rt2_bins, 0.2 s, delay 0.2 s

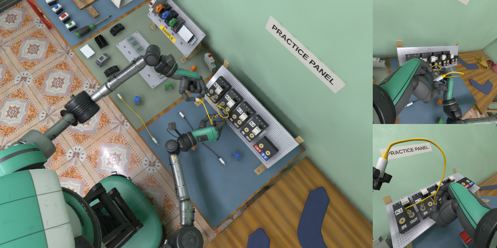R 704 -22 139, 91 32 -28, 42 -79 45, 1, tips 18 35 106, 19 56 108, 7 45 65, -10 41 58, -21 41 52. L 648 47 239, -31 -78 -55, -95 23 20, 0, tips 18 -34 106, 19 -54 108, 7 -45 63, -10 -43 56, -22 -41 51. Base. Camera 382 -212 1125, 19 23 -95, 77 -64 0

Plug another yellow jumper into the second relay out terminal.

0 134 128 132 128 126 128 255 128 128 128 128 128 128 128 128 128 128 128 128 128 128 128 133 132 123 124 131 126 255 128 128 128 128 128 128 128 128 128 128 128 128 128 128 128 128 128 128
